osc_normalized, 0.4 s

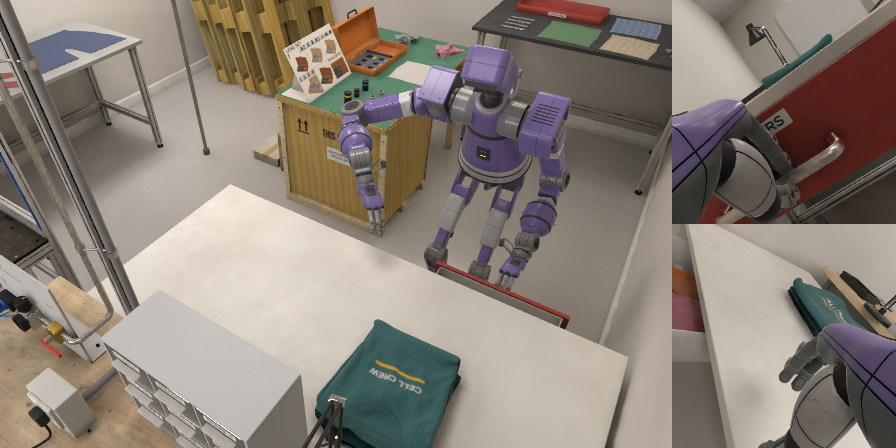R 507 -187 913, 9 11 -99, 64 75 14, 61, tips 14 9 124, 21 85 125, 4 85 125, -13 85 122. L 389 243 703, 61 -1 -79, -79 0 -61, 2, tips 16 -38 123, 20 -55 124, 4 -56 124, -12 -57 122. Base. Camera 1653 434 2067, -62 -42 -67, -55 83 -2

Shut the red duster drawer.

[0.000, 0.000, 0.000, 0.000, 0.000, 0.000, -0.29, 0.000, 0.000, 0.000, 0.000, 0.000, 0.000, 0.000, 0.000, 0.000, 0.000, 0.000, 0.000, 0.294, 0.000, 0.000, 0.000, 0.000, 0.000, 1.00, -0.011, -0.004, -0.004, 0.000, 0.000, 0.000, 0.000, 0.000, 0.000, 0.000, 0.000, 0.000, 0.000, 0.000, 0.000]
